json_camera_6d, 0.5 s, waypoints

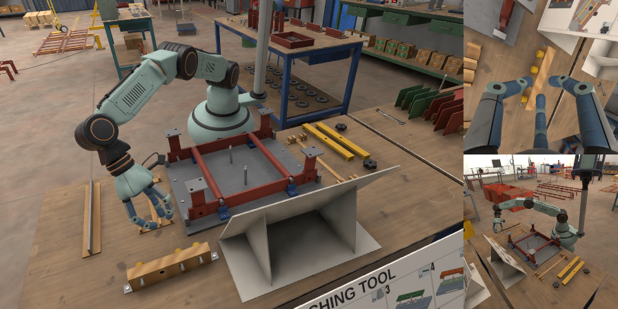R -180 157 687, 48 82 32, 21 24 -95, 31, tips 0 -23 146, 21 12 146, -21 12 147. Base. Camera 676, -4 -81 -58
{"arm": {"position": [-0.180, 0.157, 0.687], "rotation": [0.850, -0.524, 0.053, 0.209, 0.243, -0.947], "gripper": 0.031, "thumb": [0.000, -0.023, 0.146], "index": [0.021, 0.012, 0.146], "middle": [-0.021, 0.012, 0.147]}, "base": [0.000, 0.000, 0.000]}

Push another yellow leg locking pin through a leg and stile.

{"arm": {"position": [-0.176, 0.222, 0.729], "rotation": [0.850, -0.524, 0.053, 0.209, 0.243, -0.947], "gripper": 0.031, "thumb": [0.000, -0.023, 0.147], "index": [0.020, 0.011, 0.146], "middle": [-0.021, 0.012, 0.147]}, "base": [0.000, 0.000, 0.000]}
